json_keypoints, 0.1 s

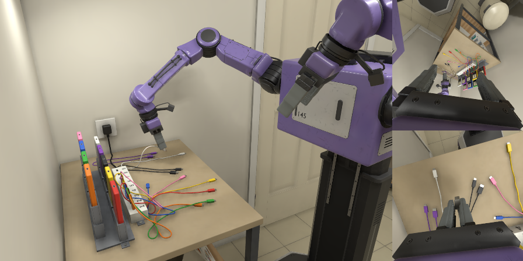R 454 -452 870, -26 10 -96, 16 98 6, 15. L 349 98 1158, 17 -48 -86, 94 34 0, 94. Base. Camera 835 519 1343, -45 -81 -37, -87 50 -3
{"right": {"points": [485.8, -463.7, 985.5, 451.3, -469.0, 869.4, 457.0, -434.7, 871.3]}, "left": {"points": [328.0, 155.6, 1261.2, 402.2, 117.8, 1157.6, 295.0, 78.9, 1157.8]}, "base": [0.0, 0.0, 0.000]}

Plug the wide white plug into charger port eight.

{"right": {"points": [510.6, -442.8, 1002.4, 513.3, -446.0, 882.0, 515.9, -425.8, 883.3]}, "left": {"points": [327.7, 155.6, 1261.4, 401.9, 117.9, 1157.9, 294.8, 78.9, 1158.0]}}
